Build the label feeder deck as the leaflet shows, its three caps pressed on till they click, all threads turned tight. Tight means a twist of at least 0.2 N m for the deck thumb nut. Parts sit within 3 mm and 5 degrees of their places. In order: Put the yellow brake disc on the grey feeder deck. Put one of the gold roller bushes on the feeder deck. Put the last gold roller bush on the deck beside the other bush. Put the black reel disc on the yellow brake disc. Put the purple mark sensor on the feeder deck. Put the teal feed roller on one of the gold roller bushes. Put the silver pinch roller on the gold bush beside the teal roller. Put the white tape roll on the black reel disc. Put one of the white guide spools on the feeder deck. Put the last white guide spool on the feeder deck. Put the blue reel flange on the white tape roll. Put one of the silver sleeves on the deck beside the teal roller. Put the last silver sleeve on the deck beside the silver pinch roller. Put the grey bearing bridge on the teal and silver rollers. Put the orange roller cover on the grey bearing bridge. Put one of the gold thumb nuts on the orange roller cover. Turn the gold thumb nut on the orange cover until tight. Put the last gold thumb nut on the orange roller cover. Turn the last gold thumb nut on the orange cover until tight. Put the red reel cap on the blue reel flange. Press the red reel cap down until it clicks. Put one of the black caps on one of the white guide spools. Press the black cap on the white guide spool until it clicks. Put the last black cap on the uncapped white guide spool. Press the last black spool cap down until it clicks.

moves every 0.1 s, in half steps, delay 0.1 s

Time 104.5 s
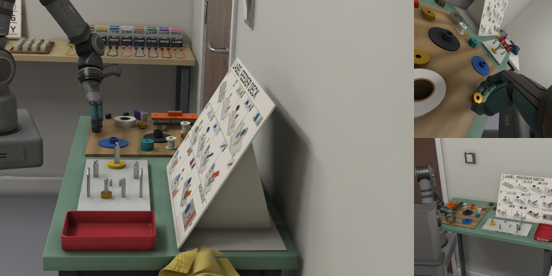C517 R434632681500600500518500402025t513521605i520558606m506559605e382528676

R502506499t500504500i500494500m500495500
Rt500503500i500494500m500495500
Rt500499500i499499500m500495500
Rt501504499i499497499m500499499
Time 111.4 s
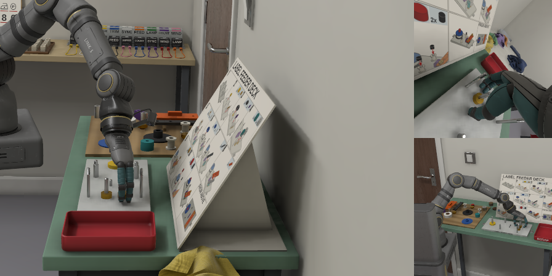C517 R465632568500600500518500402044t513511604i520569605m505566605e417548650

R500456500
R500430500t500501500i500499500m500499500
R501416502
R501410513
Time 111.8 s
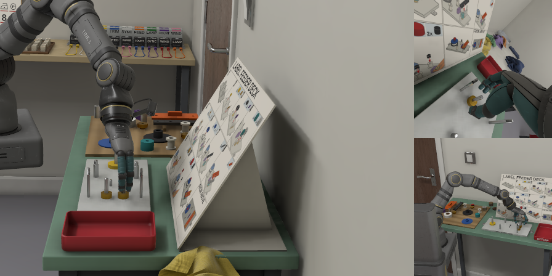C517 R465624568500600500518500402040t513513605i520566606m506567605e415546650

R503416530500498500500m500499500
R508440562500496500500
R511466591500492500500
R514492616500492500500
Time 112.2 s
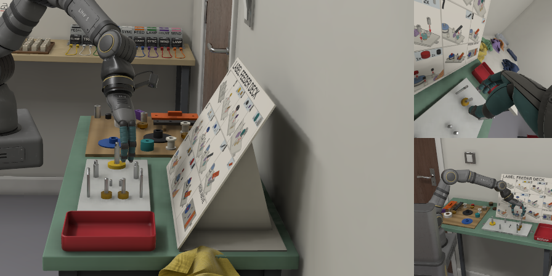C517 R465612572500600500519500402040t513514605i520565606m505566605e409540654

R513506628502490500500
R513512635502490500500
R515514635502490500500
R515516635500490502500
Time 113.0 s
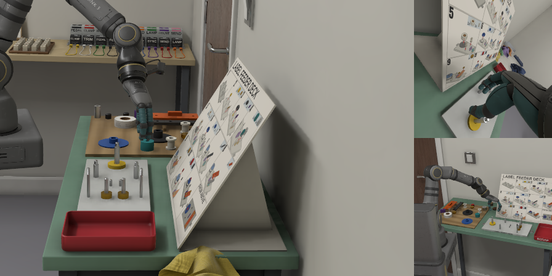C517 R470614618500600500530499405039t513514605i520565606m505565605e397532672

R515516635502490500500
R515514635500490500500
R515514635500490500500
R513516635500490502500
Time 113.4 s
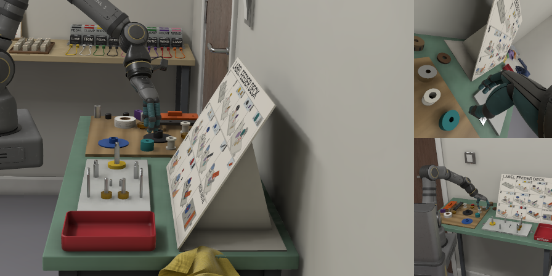C517 R472617638500600500535500406039t513514605i520565606m505565605e394531676

R514516631501490502500
R512520622502492500500
R512526608502492500500
R509532582
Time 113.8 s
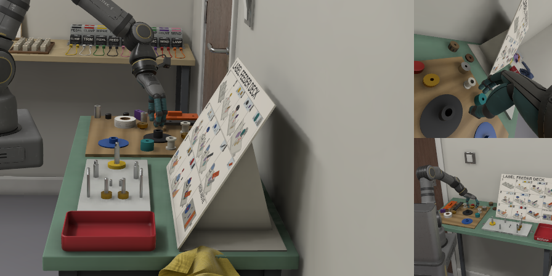C517 R475620663500600500541500409039t513514605i520565606m505565605e394533682

R507536557500496500500
R505528530
hold
hold
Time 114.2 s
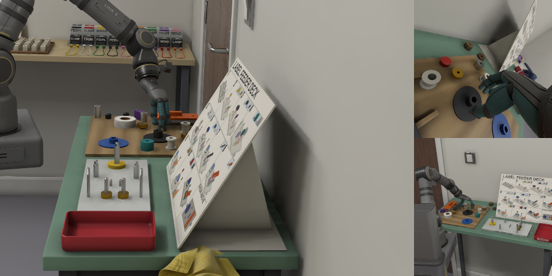C517 R475625672500600500543500410039t513514605i520565606m505565605e396536688

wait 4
R500498498
hold
hold
hold
R500508498t500503500i500497500m500497500
R500518498t500505500i500495500m500495500
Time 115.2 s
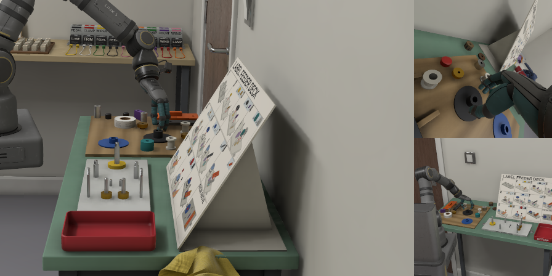C517 R476626672500600500543500410039t513514605i520565606m505565605e396536688

R500524498i500495500m500495500
R500522498t500505500i500494500m500495500
R500516500t500504500i500494500m500495500
R500512500t499505500i500494500m500495500
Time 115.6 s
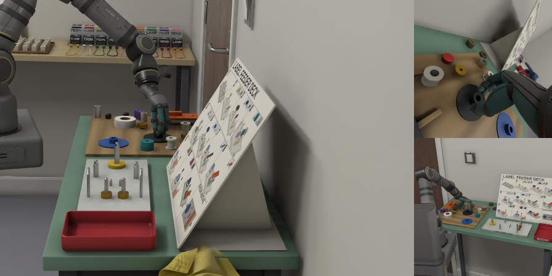C517 R476629672500600500543500410028t513519605i520559606m505559605e398537690

R500508500t499505500i500494500m500495500
Rt500505500i500494500m500495500
Rt500500499i500499500m500495500
Rt500503499i500497499m500499499
Rt501508497i499496498m500498498
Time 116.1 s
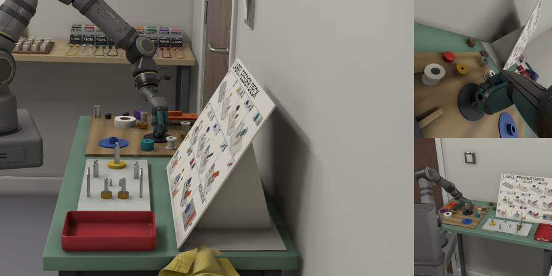C517 R476630672500600500543500410019t513523605i520554606m505554606e398538690

Rt501511497i499495498m500497498
hold
R501496496
R498478489
R494460474i499495499
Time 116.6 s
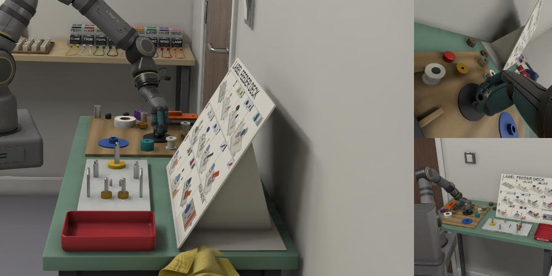C517 R475630672500600500543500410018t513524604i520553605m506554605e398538690

R482448444m499496499
R473446414t501510498
R463454388i499494498m500495498
R460460375
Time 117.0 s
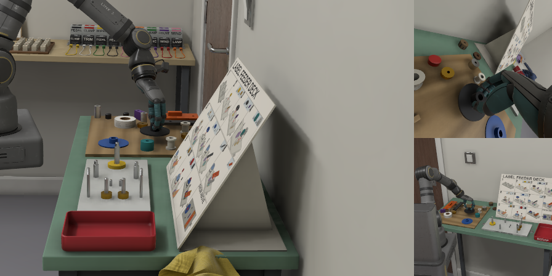C517 R473623665500600500543500410017t513524604i520553606m505554605e394534684

R457466369
R457466369
R455468368
R455468368
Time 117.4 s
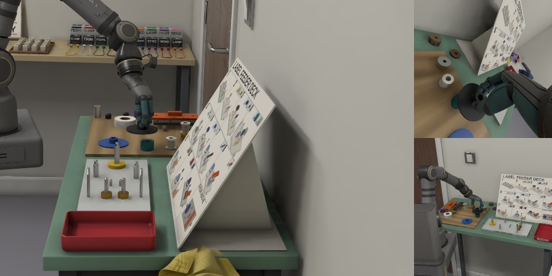C517 R466617643500600500543500410017t513523604i520553605m506554605e386529672

R458474373
R462482382
R469498406
R477510431
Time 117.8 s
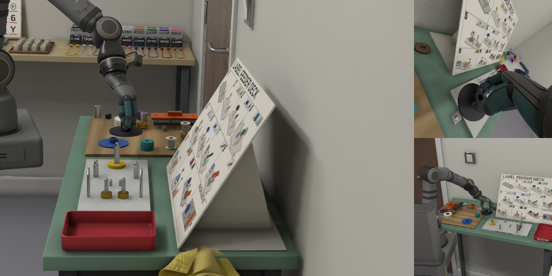C517 R459612622500600500543500410017t513523604i520553605m506554605e380527663

R488514462
R496508483
hold
hold
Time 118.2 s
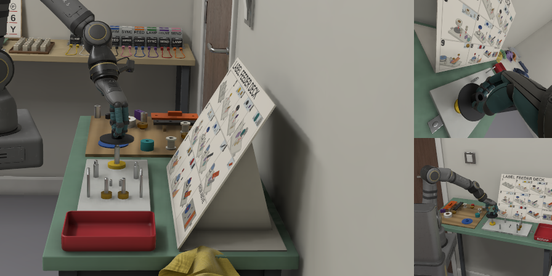C517 R456614613500600500543500410017t513523604i520553605m506554605e381527663

hold
hold
hold
R503500503
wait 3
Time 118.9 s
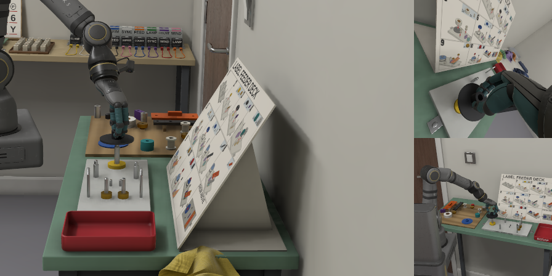C517 R456614613500600500543500410017t513523604i520553605m506554605e381527663

hold
R502502499
R502504499
R502508499
R500512500
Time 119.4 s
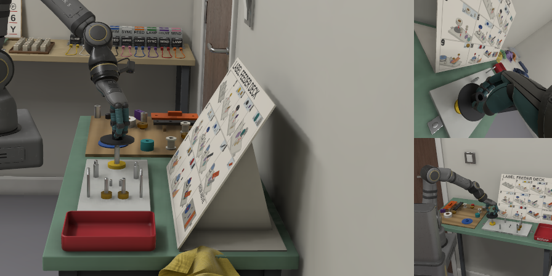C517 R456614613500600500543500410017t513523604i520553605m506554605e381527664

R500518500
R500526500
R500540500
R502550500
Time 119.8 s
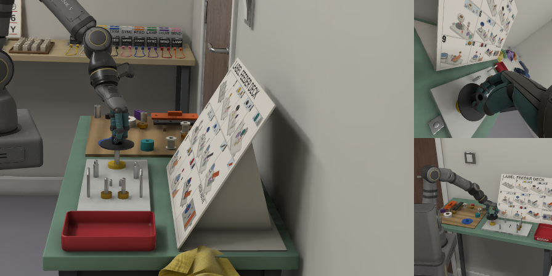C517 R456618613500600500543500410017t513523604i520553605m506554605e384528665

R502554500
R502550500
R500534500
R500518500
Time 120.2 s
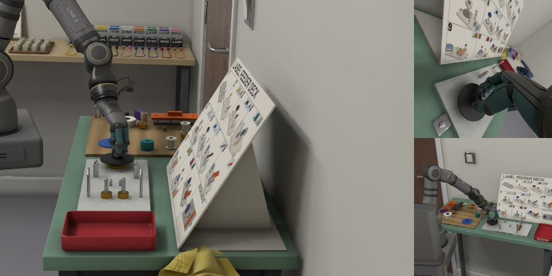C517 R456625613500600500543500410017t513524604i520553605m506554605e391530669

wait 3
Rt500505499i500498500m500498500
Rt500501500i500500501m500499500
Rt500499500i500501500m500501500
Rt500498500i500501500m500502500
Rt500498500i500502499m500503500
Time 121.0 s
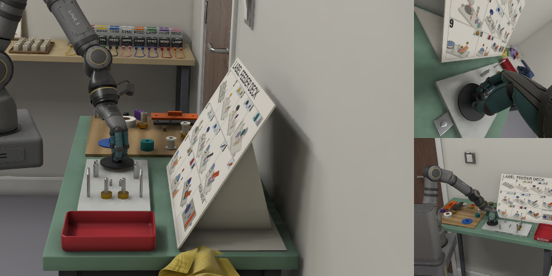C517 R456627613500600500543500410019t513522605i520554606m506554605e393531670

Rt500497500i500503500m500503500
Rt500496500i500506500m500505500
hold
Ri500504500
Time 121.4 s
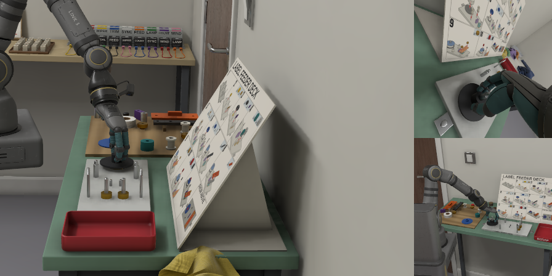C517 R456628613500600500543500410026t512519605i520557605m506558605e393531670

hold
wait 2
R502488500
R502466500
R502442500
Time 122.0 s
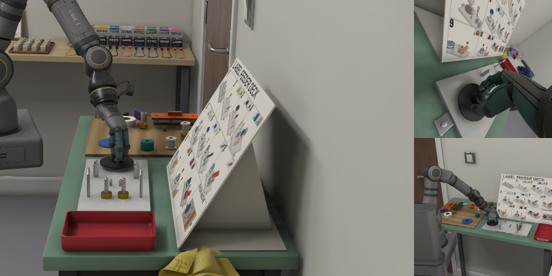C517 R456627613500600500543500410031t512517605i520561606m506561605e393530670

R501422504500498500500
R502424519500490500500
R502440544500478500500
R503464566500466500500
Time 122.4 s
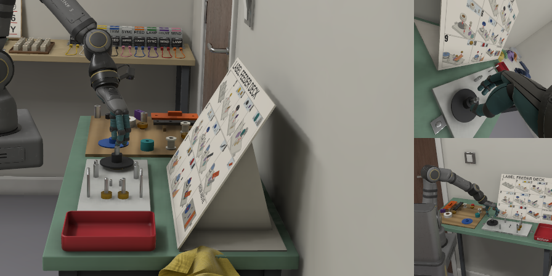C517 R457616614500600500544500410031t512517605i520561606m506561605e383527665

R503482581500460500500
R504494587500456500500
R505502592500454502500
R507506594500452502500
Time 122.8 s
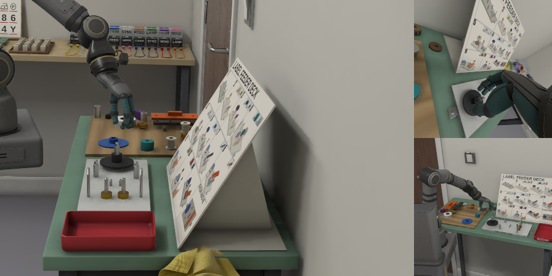C517 R457612624500600500559500419031t512517605i520561606m506561605e371527656

R507508594502452500500
R507508594502452500500
R505508594502454500500
R506506596500452500500
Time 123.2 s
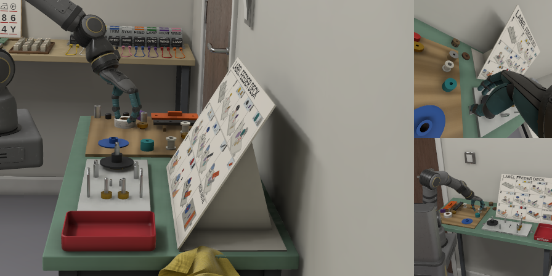C517 R457613642500600500581500441031t512517605i520561606m506561605e366528653

R504506596500452500500e500502484
R505506594502452500500e506502485
R505508594502454500500e511500490
R505508594502454500500
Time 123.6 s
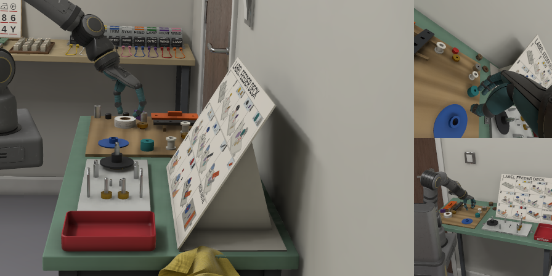C517 R458614656500600499593500463031t512517605i520561606m506561605e366528651

R506508596500452500500
R507506594500452500500
R507506594500452500500
R505506594502452500500
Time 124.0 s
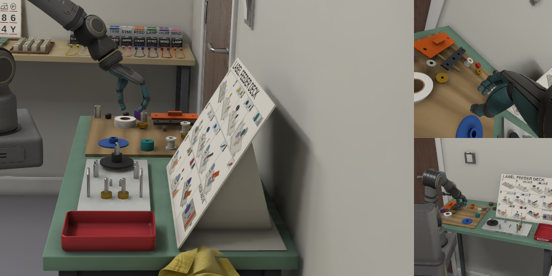C517 R459615674500600499600500493031t512517605i520561606m506561605e369528651

R505508594502452500500
R505508594502452500500
R507506594500454500500
R505506592500454500500e543502516
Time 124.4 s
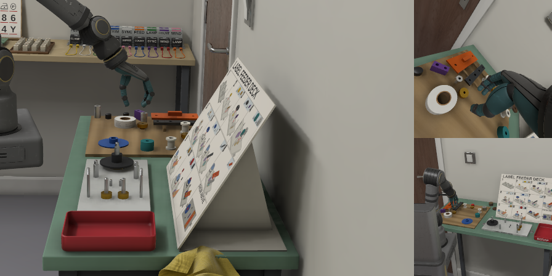C517 R459616690500600500598500521031t512517605i520561606m506561605e374527654

R505508590500456500500e547504511
R504510585502456500500e553508502
R503514581502458500500e558512497
R504522569502464500500e559514495
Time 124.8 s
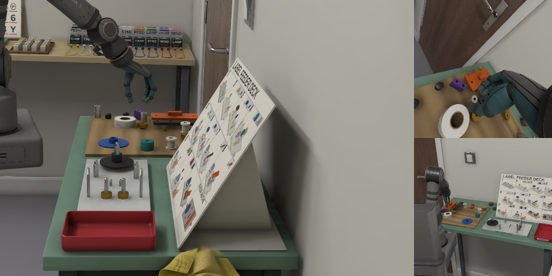C517 R460617703500600499591500542031t512517605i520561606m506561605e382528657

R504530554500472500500e556516499
R502528535500482500500e542512504
R501518521e524508504
R500508508e510502502
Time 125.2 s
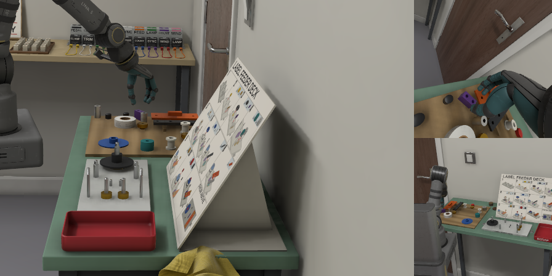C517 R461622715500600500580500560031t512517605i520561606m506561605e391530657

hold
hold
hold
hold
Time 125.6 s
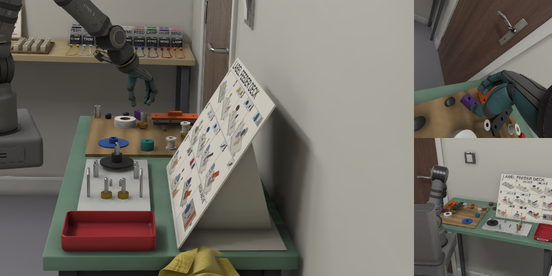C517 R460623716500600500579500562031t512517605i520561606m506561605e392530657

hold
R500498498
hold
hold
R500500498
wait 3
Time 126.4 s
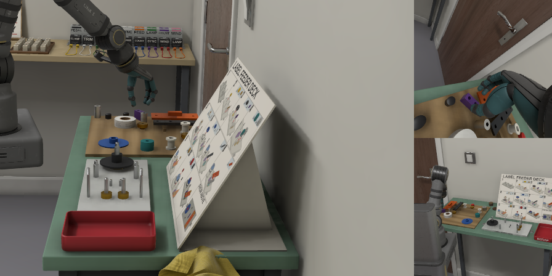C517 R460623716500600500579500562031t512517605i520561606m506561605e392530657

R500496500
R500486500
R500476498
R502468499
R502468499
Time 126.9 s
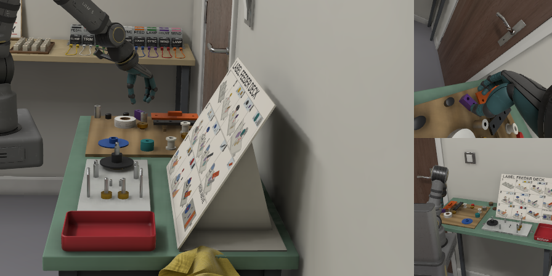C517 R460620716500600500579500561031t512517605i520561606m506561605e391530656

hold
R500490500
hold
hold
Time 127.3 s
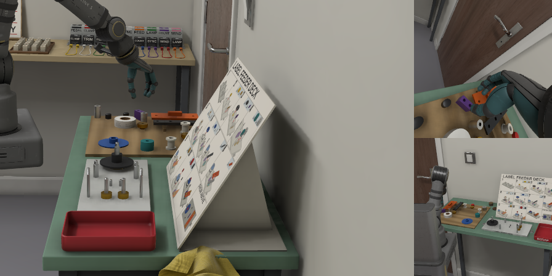C517 R460617716500600500579500562031t512517605i520561606m506561605e390530655

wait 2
R502498499
R502492499500500498500
R502486499501500496500
R505478497
R505472497503500495500e479494501
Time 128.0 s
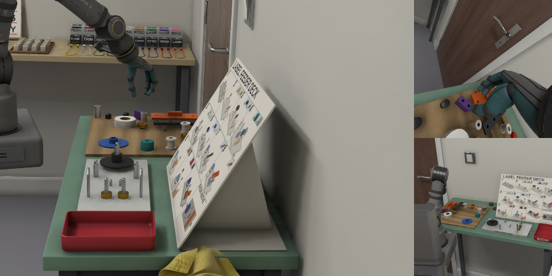C517 R461615716501600500579499562031t512517605i520561606m506561605e389530654

R507466497504502493500e472494504
R505462495502502490500e467492509
R505462495500502490500e465492510
R503464495500500492500e466492515
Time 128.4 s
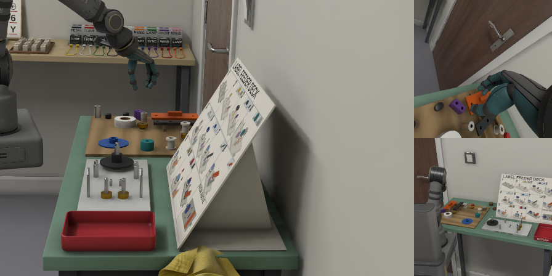C517 R461611715505600502579495561031t512517605i520561606m506561605e385529655

R503470497500500492500e467492519
R502476499497500493500e470492524
R502484499497500495500e475494529
R500494498495500497500e480496532
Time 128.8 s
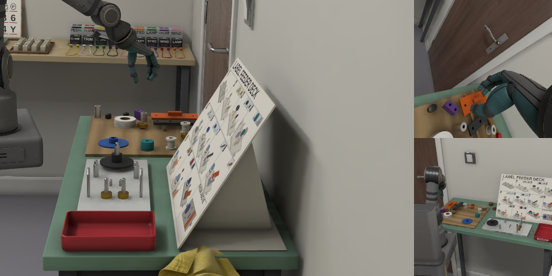C517 R462605715510599501579491561031t512517605i520561606m506561605e379527657

R500504500496498499500e486496534
R500514500495498503500e492498535
R500522502e500498533
R500528502496500507500e505500530
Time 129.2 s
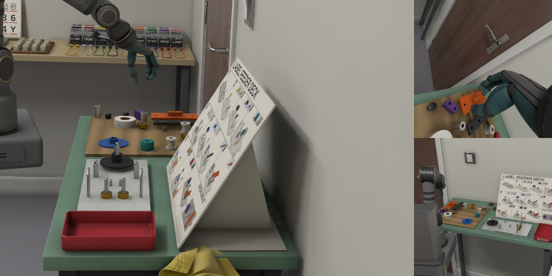C517 R462606715510599498578493562031t512517605i520561606m506561605e376526663

R498532501498500508500e510500527
R498532501500500508500
R498532501502500509500
R498528501504500509500
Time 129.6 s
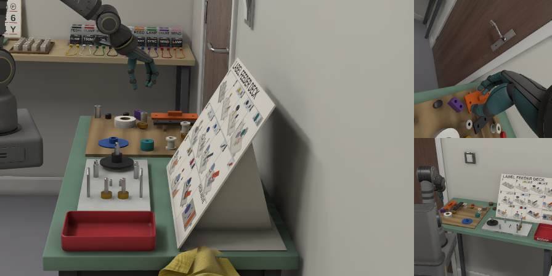C517 R461611715506600497579497562031t512517605i520561606m506561605e377527668

R498526501504500509500
R500520502503500507500
R500516502503500507500e514502501
R500510502
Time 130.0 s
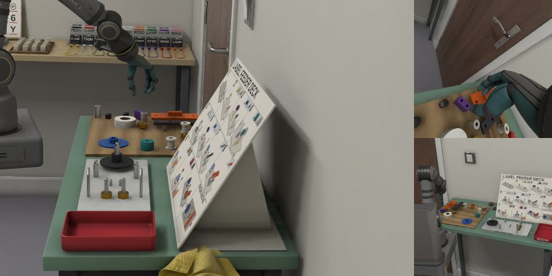C517 R461615715502600499579499562031t512517605i520561606m506561605e380527670

R500506498
hold
R500502500
hold
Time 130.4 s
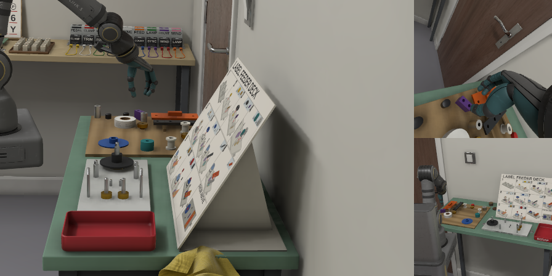C517 R460616716500600500579500562031t512517605i520561606m506561605e381527670

hold
hold
R502512499
R502526499502500500500
R502534499
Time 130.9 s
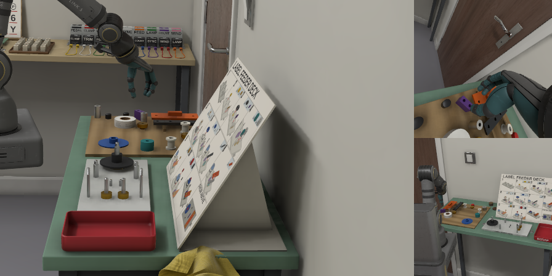C517 R460617716500600500579500562031t512517605i520561606m506561605e382527670

R500534500
R500522498
hold
hold
